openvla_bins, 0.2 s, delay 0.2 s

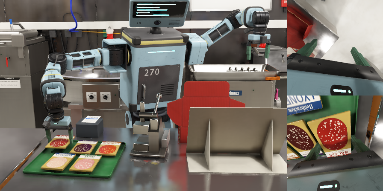R -394 215 1600, 3 92 40, -99 -1 10, 94. L 617 -209 1820, 1 97 25, 93 -11 36, 110. Base. Camera 1493, -1 -97 -24

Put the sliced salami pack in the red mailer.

135 92 118 129 141 132 199 128 128 128 128 128 128 255 128 128 128
